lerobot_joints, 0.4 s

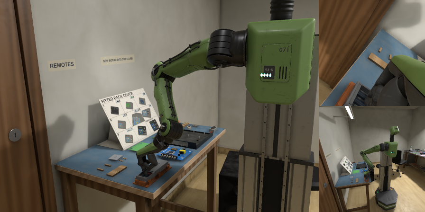R joints -62 61 125 -82 141, 132 -457 38, 1 -5 -100, -1 -100 5, 0, tips 21 44 80, 18 44 123, 6 43 75, -10 41 66. Torso joints 826. Base. Camera 973 80 534, -85 -47 -22, -48 88 -3
{"j1.pos": -61.8, "j2.pos": 60.6, "j3.pos": 124.9, "j4.pos": -81.9, "j5.pos": 141.0, "grip.pos": 0, "thumb_x.pos": 21.2, "thumb_y.pos": 43.7, "thumb_z.pos": 80.3, "index_x.pos": 17.9, "index_y.pos": 43.5, "index_z.pos": 123.0, "middle_x.pos": 6.1, "middle_y.pos": 43.1, "middle_z.pos": 74.7, "ring_x.pos": -9.9, "ring_y.pos": 40.5, "ring_z.pos": 66.5, "t1.pos": 826.4, "forward.pos": 0.0, "left.pos": 0.0, "turn_left.pos": 0.0}

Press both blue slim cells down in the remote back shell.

{"j1.pos": -62.1, "j2.pos": 61.4, "j3.pos": 123.9, "j4.pos": -81.1, "j5.pos": 141.8, "grip.pos": 0, "thumb_x.pos": 21.2, "thumb_y.pos": 44.3, "thumb_z.pos": 80.4, "index_x.pos": 14.9, "index_y.pos": 56.6, "index_z.pos": 127.0, "middle_x.pos": 6.0, "middle_y.pos": 43.6, "middle_z.pos": 74.9, "ring_x.pos": -10.0, "ring_y.pos": 39.9, "ring_z.pos": 66.7, "t1.pos": 826.3, "forward.pos": 0.0, "left.pos": 0.0, "turn_left.pos": 0.0}
